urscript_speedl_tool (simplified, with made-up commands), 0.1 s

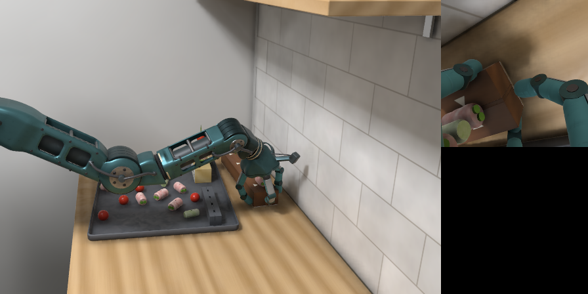R 129 557 1113, 23 96 14, -66 26 -70, 53, tips 0 -49 152, 8 4 143, -41 24 152. Base. Camera 587, 0 35 94, 100 -1 0

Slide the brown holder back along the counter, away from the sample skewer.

speedl(in_tool([0.068, 0.078, -0.016, -0.01, 0.06, 0.10]), a=5)
rq_move(190)
set_thumb([0.000, 0.000, 0.000])
set_index([0.000, 0.000, 0.000])
set_middle([0.000, 0.000, 0.000])
set_base([0.000, 0.000, 0.00])
